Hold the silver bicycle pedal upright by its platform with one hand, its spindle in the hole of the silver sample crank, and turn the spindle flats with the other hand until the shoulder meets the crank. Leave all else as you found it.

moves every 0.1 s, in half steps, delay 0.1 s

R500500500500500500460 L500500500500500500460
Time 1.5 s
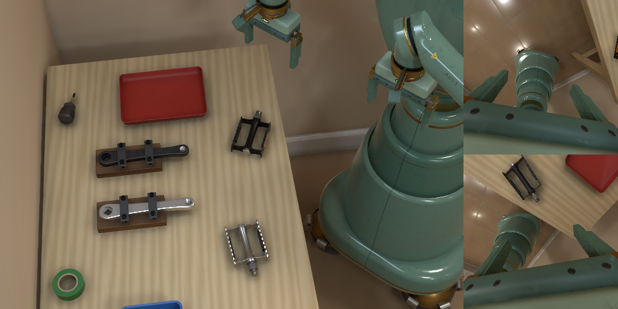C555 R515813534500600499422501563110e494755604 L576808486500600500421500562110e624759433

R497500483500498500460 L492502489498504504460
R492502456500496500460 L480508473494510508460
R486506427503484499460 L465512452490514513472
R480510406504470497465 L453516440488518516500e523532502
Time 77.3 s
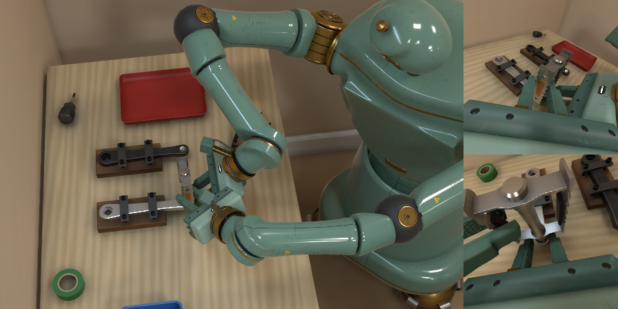C555 R471847463430570489486501599027e476786529 L469830456439537570575500566021e572821434

R499498502503446499500 L517498506500480500500
R501498503503428499500e466558608 L524496509501476498500e553506435
R500498504503420499500 L525494512501472498500e553486441
R500498504501416498500 L526494515500472500500e545470453
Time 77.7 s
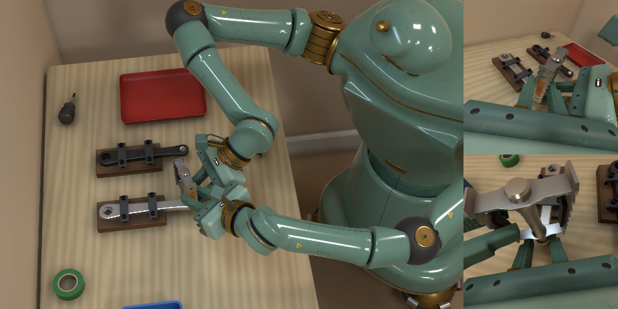C555 R471847463441571462446500584027e469798550 L472831457428538558562500578023e584823420

R498500504501414498500 L522494519502472501508e537450464
R498500504500416500500 L516494521502474501500
R499498502500430500500 L510496520500476500500
R499496502498444499500 L506498516500476500500e505406513
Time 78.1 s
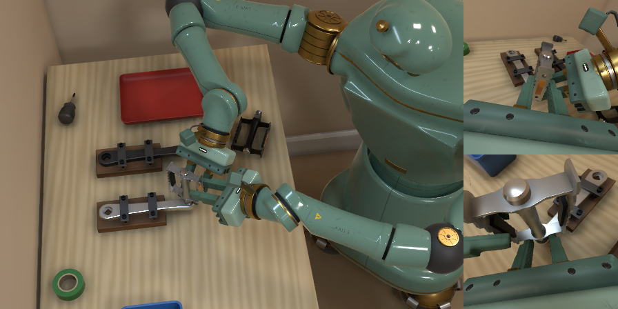C555 R470847463469571437410500544027e469807568 L475830460418537543547500588023e589814415

R500498500499452497500 L506500516501480498500e499434517
R499498502501456498500 L504502515501480498500e494486508
R497498501500456500500 L501500516501476498500e491530500
R498498499500456500500 L498498513502474501500e486542502
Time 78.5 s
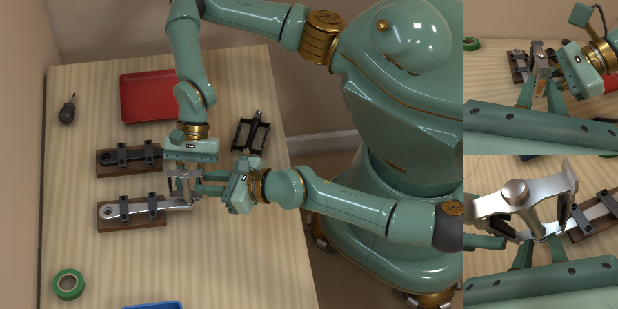C555 R470847464494571430400500509027e470810574 L476830463412538530533500595022e589801417

R499498497498472499500 L497496507502482501508e490530502
R502498496 Le495514502
hold
hold
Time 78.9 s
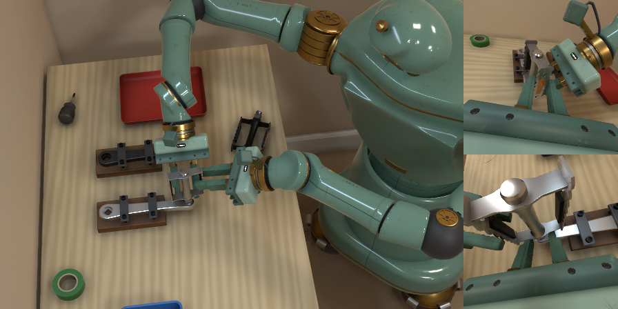C555 R469846464509571430401500488027e470811574 L476831465410538519521500598022e587807417

R503498499500500500500
hold
hold
R502498496500500500484
R503498495500504500500 L501498498500502500500
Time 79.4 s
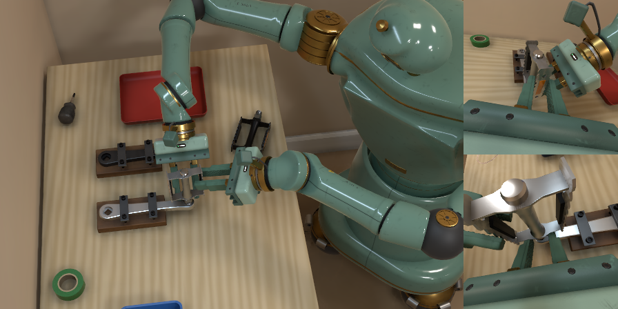C555 R469846464509571430401500488027e470811574 L476830465410538519521499598022e587807417

R503498495500520500500 L503500495500512500500
R503498495499538502500 L503502493500522500500
R503498495499546502500 L504504491500524500500
R501498494499544502500 L499500488500518500500e504488500
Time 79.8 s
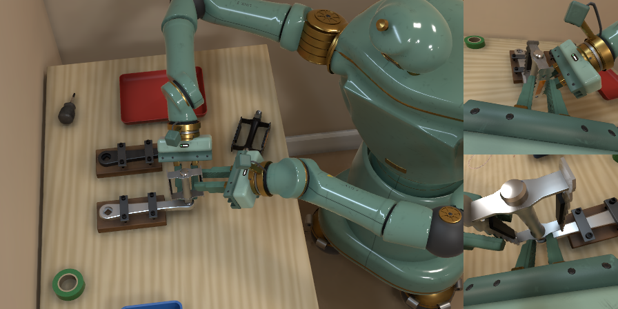C555 R470846464499571429400500501019e470811574 L476830464412538527530500596022e589803417

R501498494497542501500 L498498486500518500500e503554484
R501498494499546502500 L498496486500522500500e500590482
R501498494499562502500 L495498482500524500500e491596496
R501498494496574503500 L490498480502526501500e483582512
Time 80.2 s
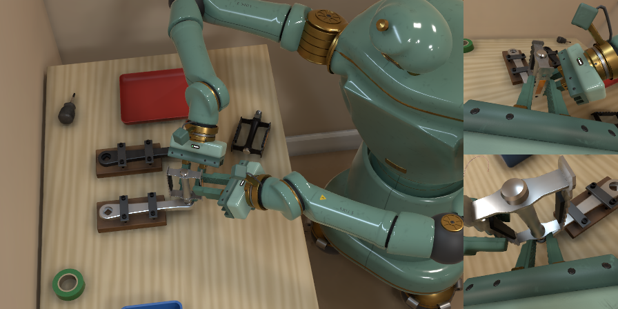C555 R470847464476571434406500534019e470808571 L476830461417538541544500590023e589810415

R501498494496580503500e495446394 L485498480502528501500
R499498493496580503500 L479500483502528501500
R499498493496582503500 L476502491500528500500
R497498492496578505500e533436376 L474504494500526500500
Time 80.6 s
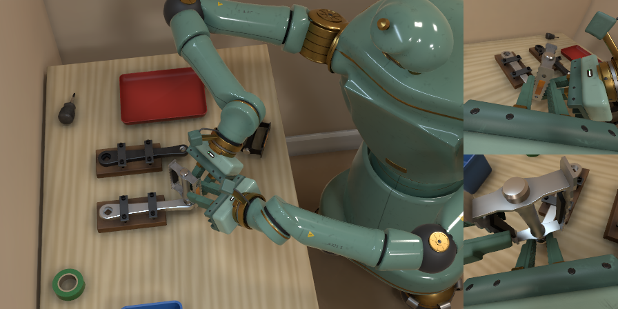C555 R471847464441572462446500584019e470795544 L473830457428537559564500577023e581824423

R496496494496564505500 L478504500500524500500
R495496496496548503500 L485504504501518498500
R495496496496526503500 L493502505499510497508
L497502505498502499500
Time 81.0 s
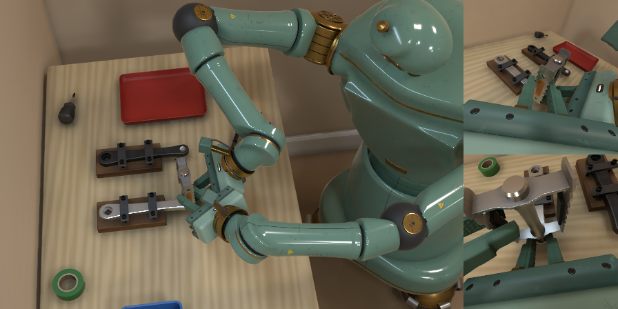C555 R471848463431572489484500599019e476786530 L469830456438536569574499567021e573822432

hold
R496496498
hold
L499502506
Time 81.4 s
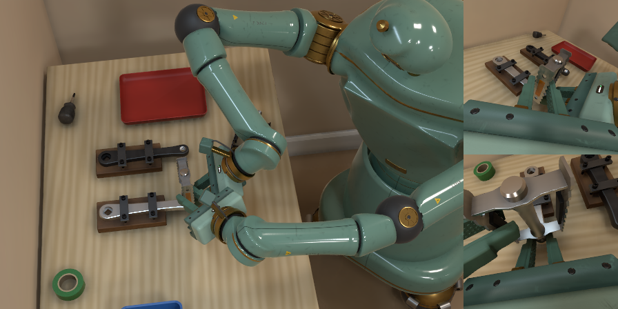C555 R471848463431571491487501599018e477786529 L469830456439536570575500566021e572822434

hold
hold
R498496499501500503510
R501496498501498503509
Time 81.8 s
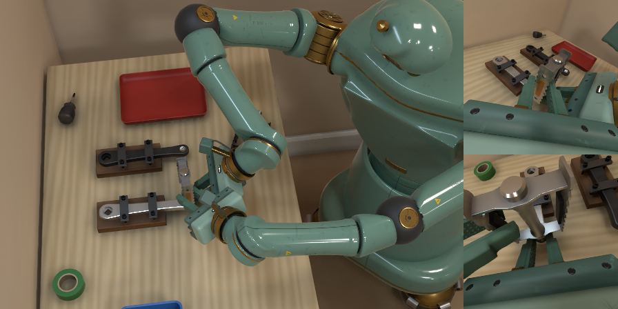C555 R471848463431571490487501599018e477786529 L469830456439536570575500566021e572822433

R501496498501482503500 L502500505498492499500
R502496501501462503500 L508500506498484499500
R503496504502440501500 L517498506499478497508
R500498504500426500500 L524496509499474497500
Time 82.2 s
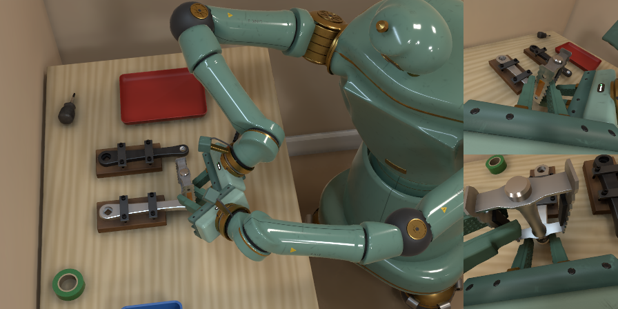C555 R471847463433571478468500595027e474789534 L470831456433537565570500572022e576824428

R498498504500418500500 L525496512500472500500e552484443
R498498504500416500500 L525494517500474500508
R498498504501416498500 L521494521501474498500
R497500505501418498500 L516496523501472498500
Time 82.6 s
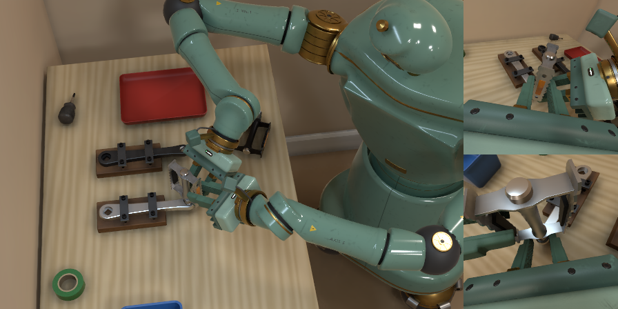C555 R471847463457571444421500561027e468803558 L474830458421538549553500585023e586821417

R498498504500430500500 L511498519500474500500
R499496502498444499500 L506500516500476500500e503412512
R498498499498452499500 L506502516501480498500e499456511
R497498501500452500500 L503500517501478498500e493502505
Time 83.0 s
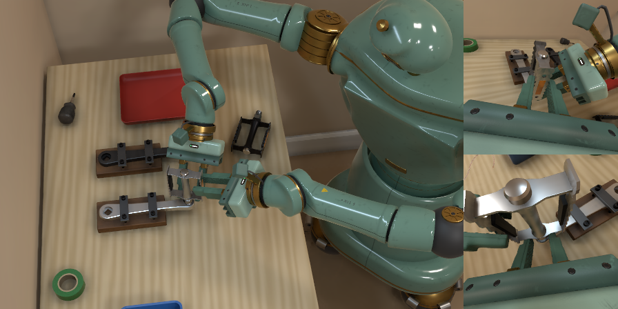C555 R470847464487571431402500519027e470810573 L476830462414538533536500593023e589803416

R497498501500452500500 L499500515502474501500e488536501
R500498500500462500500 L498496510501476503500e488538503
R501498498498480499500
L498496499502496501508
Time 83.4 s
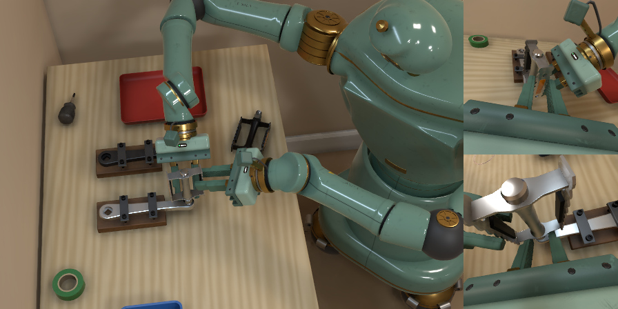C555 R469846464508571430401500488027e470811574 L476831465409538520521500598022e587807417

R501498498500500500500
L501498498
hold
hold
R503498499500500500481
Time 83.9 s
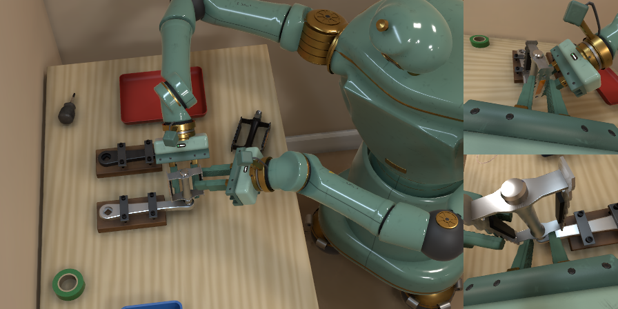C555 R469846464509571430401500488028e470811574 L476831465409537520521500598022e587808417

hold
R501498498
hold
R502498496499510502500 L502498496500504500500
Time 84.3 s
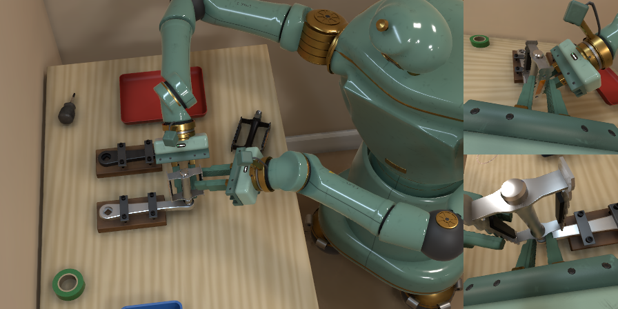C555 R469846464509571430401500488018e470811574 L476831465409537520521499598022e587808417

R502498496499528502500 L503500493498516499500
R504498497499540502500 L504502491499524497500
R502498496499544502500 L500500487500522500500e507462503
R502498496499544502500 L498498486500520500500e503536488
